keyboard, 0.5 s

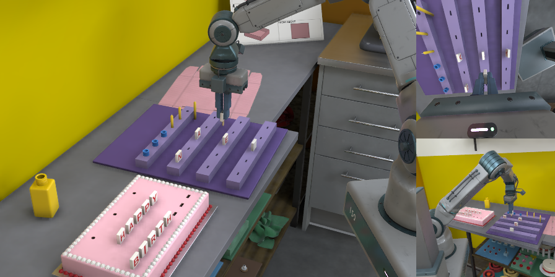R 39 666 1267, 0 100 0, 93 0 -38, 7. Base. Camera 804, 0 50 86, 100 0 0

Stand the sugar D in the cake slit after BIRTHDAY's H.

> a42 r3 s114 e1 x3
